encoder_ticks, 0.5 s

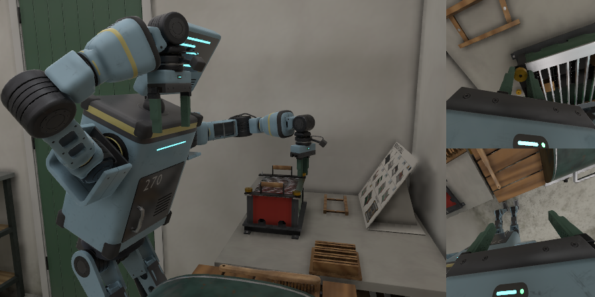R joints 160 54 -90 110 -47 115 -114, 325 -267 442, 0 0 -100, 0 -100 0, 110. L joints 111 74 -84 93 90 -96 -6, 468 495 161, 0 0 -100, -41 -91 0, 25. Torso joints 449. Base. Camera 772 -968 532, -41 90 -18, 91 41 -2
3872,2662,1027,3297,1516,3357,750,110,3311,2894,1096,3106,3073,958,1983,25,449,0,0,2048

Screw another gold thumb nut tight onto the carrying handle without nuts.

3869,2663,1026,3299,1515,3355,750,110,3308,2896,1096,3108,3073,961,1309,0,450,0,0,2048
